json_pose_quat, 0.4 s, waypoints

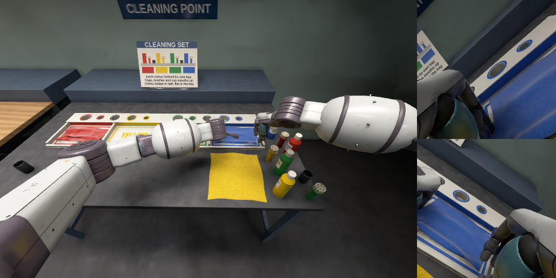R 717 -246 124, 1 0 -100, 100 -1 1, 24, tips 21 36 153, 30 80 154, 6 80 154. L 833 -28 25, 25 14 -96, -97 4 -24, 0, tips 30 -54 100, 26 -60 154, 8 -54 93. Base. Head 0 46. Camera 202 0 633, 70 0 -72, 0 -100 0
{"right": {"position": [0.717, -0.246, 0.124], "rotation": [0.002, 0.710, 0.704, 0.002], "gripper": 0.024, "thumb": [0.021, 0.036, 0.153], "index": [0.030, 0.080, 0.154], "middle": [0.006, 0.080, 0.154]}, "left": {"position": [0.833, -0.028, 0.025], "rotation": [0.137, -0.692, 0.707, -0.038], "gripper": 0.000, "thumb": [0.030, -0.054, 0.100], "index": [0.026, -0.060, 0.154], "middle": [0.008, -0.054, 0.093]}, "base": [0.000, 0.000, 0.000], "head": [-0.001, 0.799]}

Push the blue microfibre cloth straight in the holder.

{"right": {"thumb": [0.021, 0.035, 0.153], "middle": [0.006, 0.081, 0.154]}, "left": {"position": [0.834, -0.027, 0.022], "rotation": [0.138, -0.692, 0.707, -0.037], "thumb": [0.030, -0.055, 0.100], "index": [0.025, -0.060, 0.154], "middle": [0.009, -0.055, 0.093]}, "head": [0.001, 0.799]}
